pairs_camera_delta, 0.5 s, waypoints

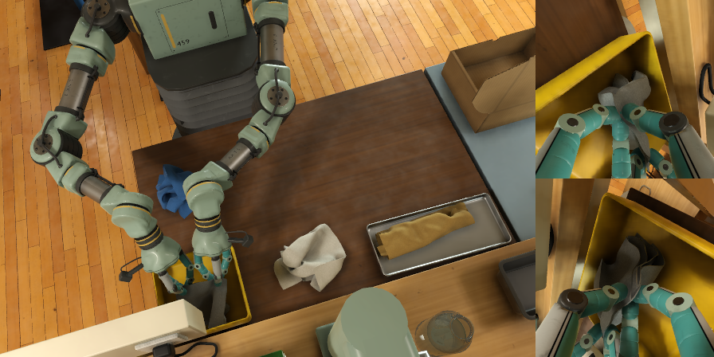R -204 266 1070, 38 82 42, -3 -44 90, 4, tips 0 -5 144, 5 12 146, -7 11 146. L -122 244 1076, 8 91 41, 29 37 -88, 2, tips 0 6 146, 5 -10 146, -7 -9 146. Base. Camera 1953, -7 -41 -91

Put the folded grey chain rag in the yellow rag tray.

R: position x=-4 y=-8 z=+18 rotation rx=+4.9 ry=-2.1 rz=-0.6 grip=-4 thumb thumb_x=+0 thumb_y=+18 thumb_z=-13 index index_x=-3 index_y=-10 index_z=-3 middle middle_x=+4 middle_y=-9 middle_z=-3 | L: position x=-5 y=-8 z=+18 rotation rx=+5.2 ry=-1.3 rz=+1.1 grip=-2 thumb thumb_x=+0 thumb_y=-15 thumb_z=-10 index index_x=-3 index_y=+9 index_z=-3 middle middle_x=+4 middle_y=+7 middle_z=-3 | base forward=+0 left=+0 turn_left=+0.0
